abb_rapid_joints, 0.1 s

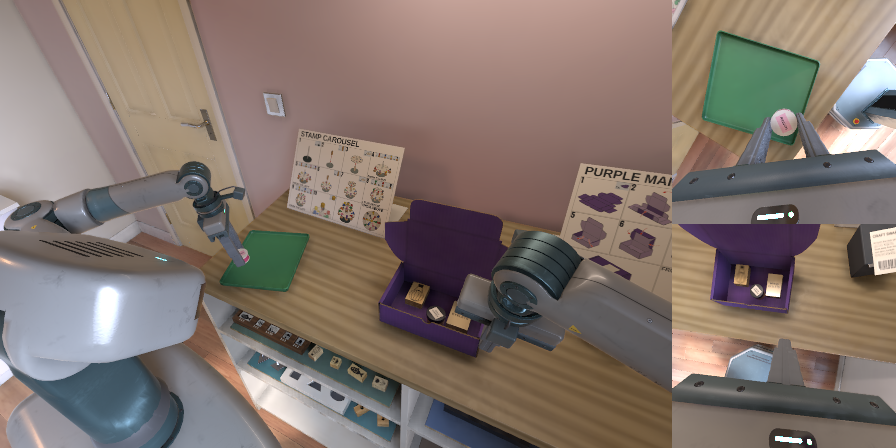R joints 101 52 -78 135 -84 90 -104, 473 -191 197, 24 14 -96, 17 -98 -10, 0. L joints 96 89 -91 126 93 -85 -1, 430 469 88, 11 -9 -99, -62 -79 0, 45. Torso joints 664. Base. Camera 75 -257 755, 57 54 -62, 63 -77 -10
T_ROB_R: MoveAbsJ [100.9,51.8,-78.1,135.3,-83.8,89.8,-104.5], vmax, fine, tool0;
T_ROB_R: g_MoveTo 0.0;
T_ROB_L: MoveAbsJ [95.9,89.0,-91.3,126.0,92.7,-85.3,-1.1], vmax, fine, tool0;
T_ROB_L: g_MoveTo 45.4;
Set_torso [664.2];
Set_base [0.0,0.0,0.0];

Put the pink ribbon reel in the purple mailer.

T_ROB_R: MoveAbsJ [101.0,51.9,-78.1,135.2,-83.6,89.8,-104.5], vmax, fine, tool0;
T_ROB_L: MoveAbsJ [102.0,80.5,-95.8,129.6,92.7,-85.7,19.6], vmax, fine, tool0;
T_ROB_L: g_MoveTo 44.6;
Set_torso [663.3];
Set_base [-0.1,0.0,0.0];
